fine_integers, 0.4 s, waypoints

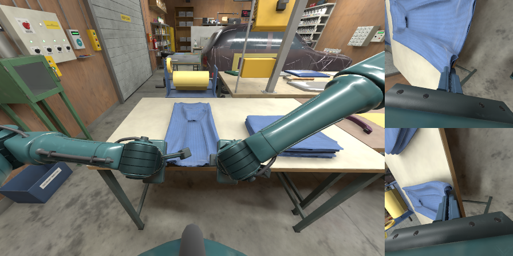R 407 -98 904, 61 -6 -79, -79 7 -62, 4. L 409 100 902, 61 -1 -79, -79 2 -61, 4. Base. Head 0 36. Camera 117 0 1260, 81 0 -59, 0 -100 0
40683,-9841,90442,-17693,19292,-6676,410,40901,9951,90221,-18186,18655,-6262,402,0,0,0,0,6277

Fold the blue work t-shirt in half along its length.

39101,-9829,94403,-19249,20450,-4613,0,39257,10047,94194,-19572,19968,-4282,0,-5,22,-6,-3,6277
